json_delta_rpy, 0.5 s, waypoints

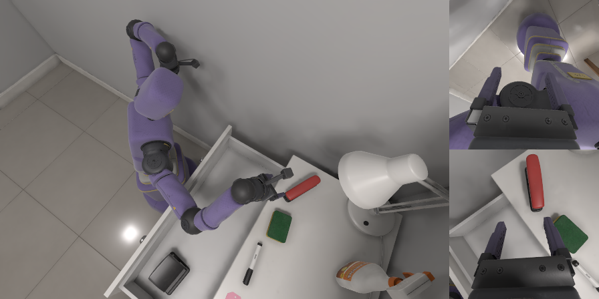R 461 -332 960, 70 12 -71, 25 -97 8, 58. L 193 163 922, 0 0 -100, 0 -100 0, 68. Camera 255 -464 1640, 10 39 -92, 98 -21 2

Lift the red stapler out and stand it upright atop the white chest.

{"right": {"position": {"x": -1.8, "y": 1.4, "z": 1.3}, "rotation": {"roll": 0.1, "pitch": 0.1, "yaw": 0.2}}, "left": {"position": {"x": 0.4, "y": -0.1, "z": 0.0}}}
